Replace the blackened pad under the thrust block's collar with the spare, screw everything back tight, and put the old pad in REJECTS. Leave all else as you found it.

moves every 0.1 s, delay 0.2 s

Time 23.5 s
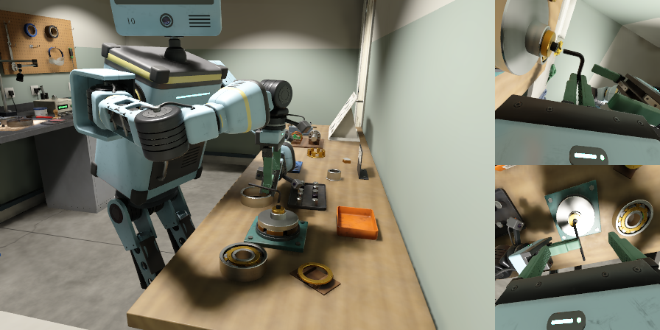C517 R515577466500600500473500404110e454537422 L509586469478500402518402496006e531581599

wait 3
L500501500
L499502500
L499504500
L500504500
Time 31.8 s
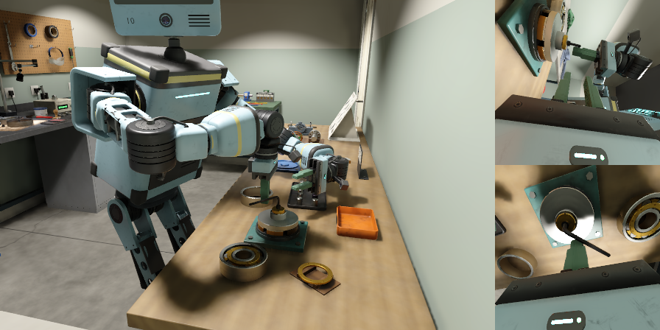C517 R511596461500600499472499404000e449543419 L533590492423500436499400500026e532579590

R545499513
R533500533 L500500500
R510500545
R487499545
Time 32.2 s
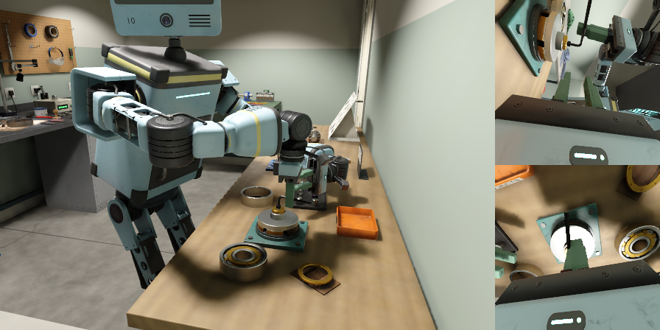C517 R528596460499600499472499404000e457542425 L533590492423500436500400500026e532579590

R466500530
R454501510
R456501484
R468500464
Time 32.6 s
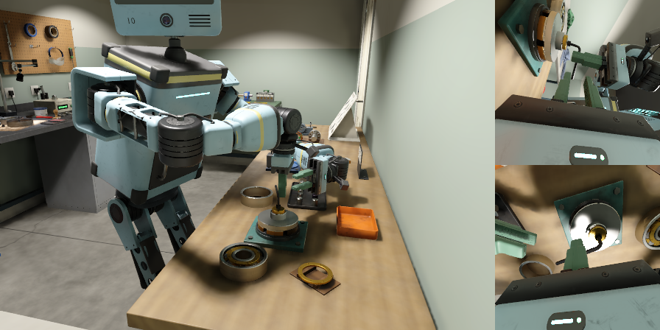C517 R521596475500600499472499404000e462543430 L533590492423500436500400500026e532579590

R493499454
R516500456e491493492
R536500473
R547500494
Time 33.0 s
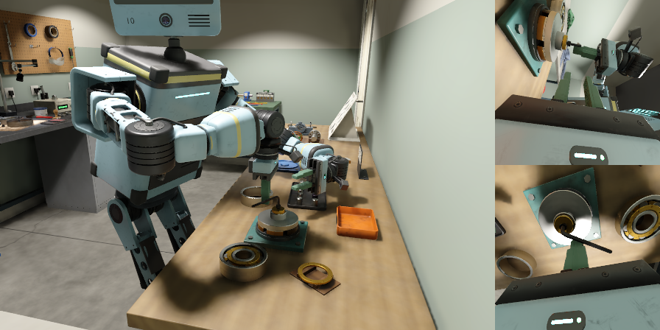C517 R513596458500600499472499404000e448542418 L533590492423500436499400500026e532580590

R543499519
R529499537
R504499546
R480500543
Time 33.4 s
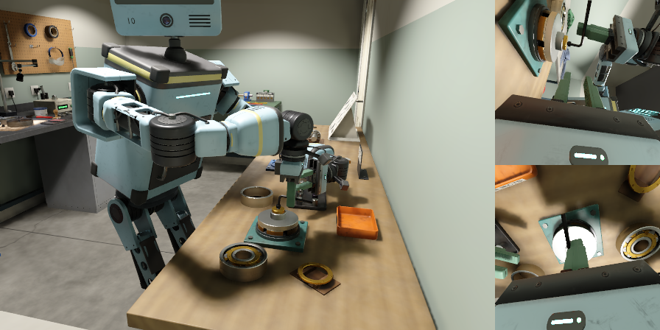C517 R529596461499600499472499404000e458541426 L533590492423500436500400500026e532580590

R461500525
R453500503
R459500478
R474501460
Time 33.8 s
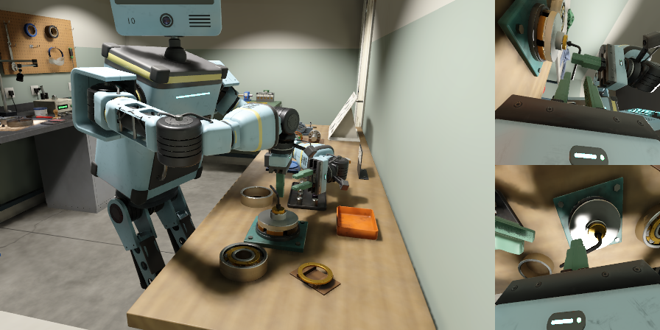C517 R519596475500600499472499404000e461542429 L533590492423500436500400500026e532580590

R499500454
R522500459
R540499478
R547500500
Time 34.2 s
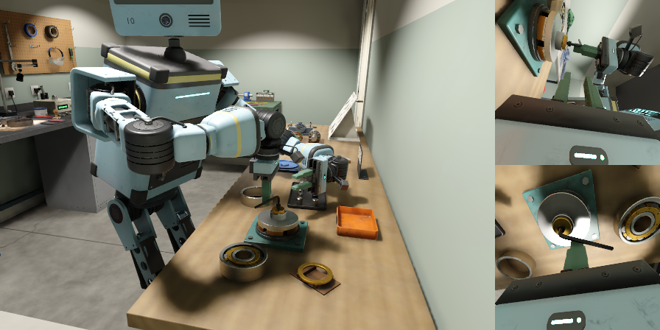C517 R512596459500600499472499404000e448543419 L533590492423500436499400500026e532580590

R539500524
R523500541
R498499546
R475499540
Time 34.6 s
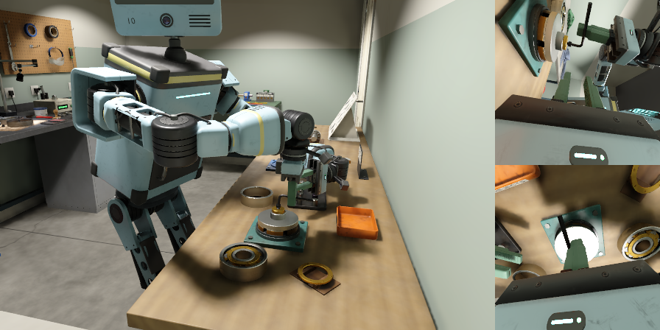C517 R530596464499600499472499404000e462542430 L533590492423500436500400500026e532580590

R458500519e484501484
R453501497
R462500473
R479501458
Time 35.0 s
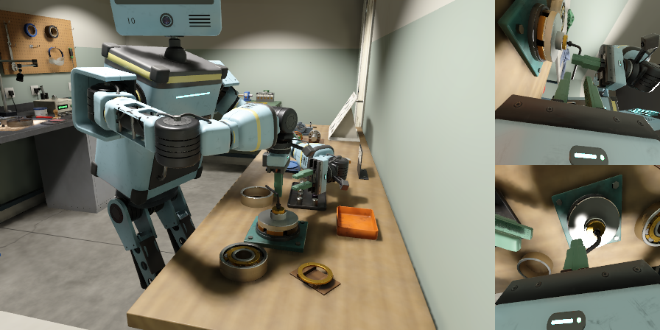C517 R515595474500600499472499404000e457542425 L533590492423500436499400500026e532579590

R506500455
R528500462
R543499483
R547500506
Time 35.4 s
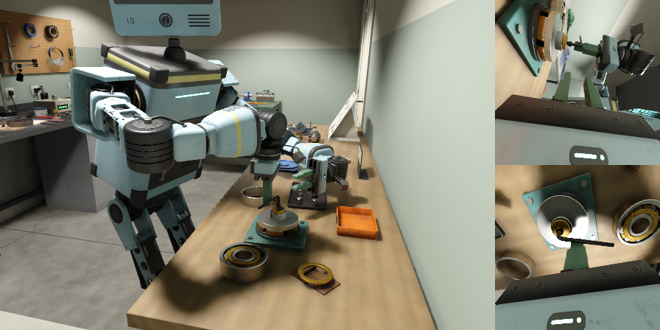C517 R513596458500600499472499404000e448542418 L533590492423500436499400500026e532579590

R536500530
R518500544
R497499544
R482499534
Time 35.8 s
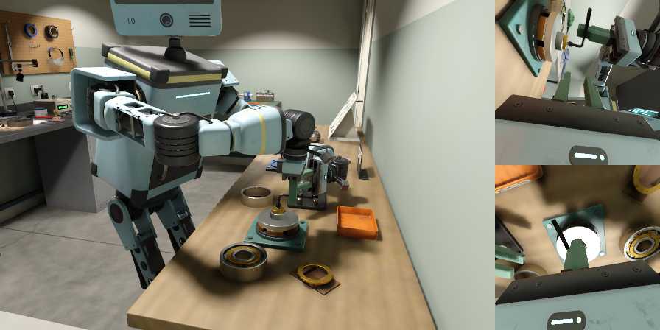C517 R529596463499600499472499404000e460541428 L533590492423500436500400500026e532579590

R475500521
R475501510
R480501503
R485500500
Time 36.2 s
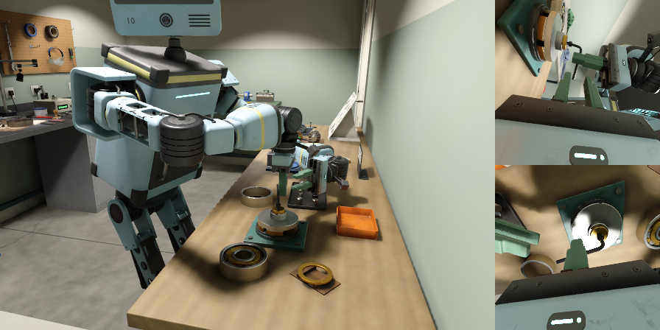C517 R521595476500600499472499404000e461543430 L533590492423500436500400500026e532579590

R490500498
R494500498
hold
hold
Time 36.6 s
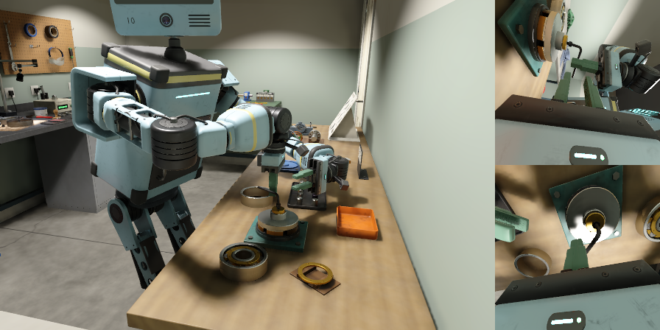C517 R516596476500600499472499404000e458543427 L533590492423500436500400500026e532579590

hold
R506500502
R512499503
R512497502
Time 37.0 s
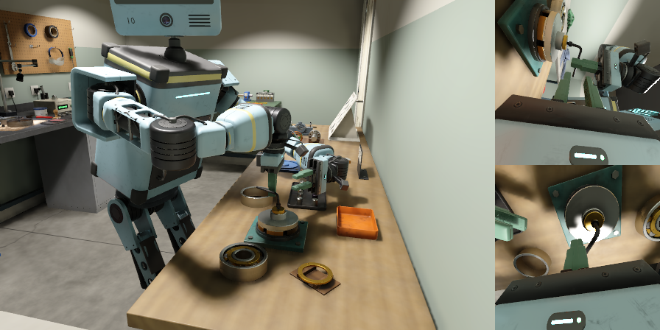C517 R517596476500600499472499404000e459543427 L533590492423500436500400500026e532579590

R509493500
R505483497
R502472494500500500526
R496467485
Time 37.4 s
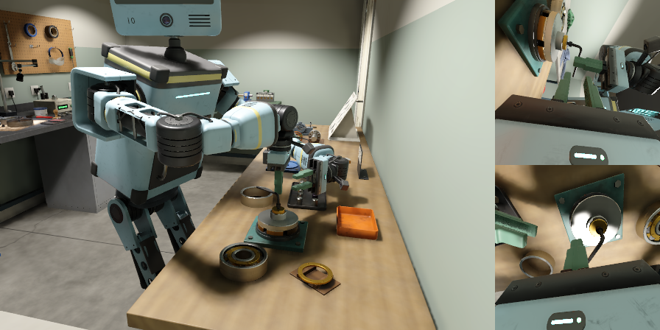C517 R521592476500600499472499404000e461541429 L533590492423500436500400500026e532579590

R490468478
R489475478
R492484483
R496492491
